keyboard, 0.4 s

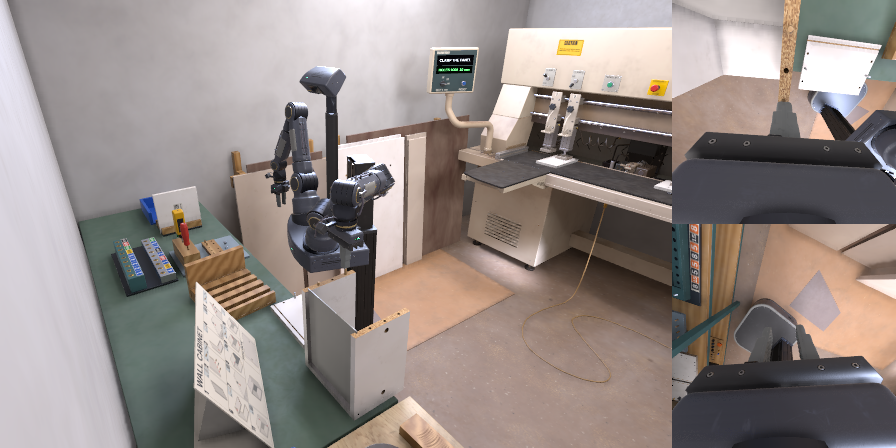R -306 864 2075, 0 100 0, 50 0 87, 34. L 22 627 1039, 0 100 0, -57 0 82, 0. Base. Camera 946, 0 43 90, 100 1 0

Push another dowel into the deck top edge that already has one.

L> f18
